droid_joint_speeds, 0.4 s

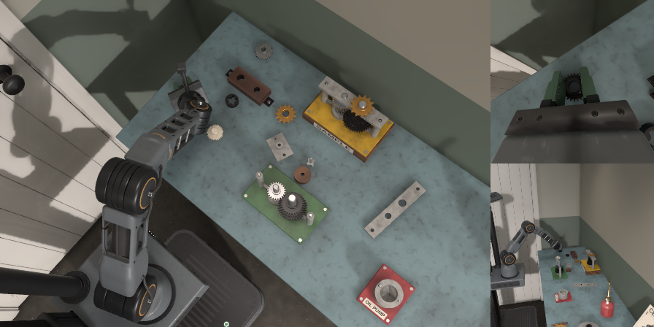R joints -21 34 104 -84 -35 -127, 557 301 33, 36 74 -57, 90 -43 1, 28. Torso joints 429. Base. Camera 287 -322 1251, 16 26 -95, 65 -76 -10

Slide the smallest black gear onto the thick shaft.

[0.12, -0.29, 0.17, -0.21, -0.03, 0.21, 1.00, 0.000, 0.000, 0.000, 0.000]
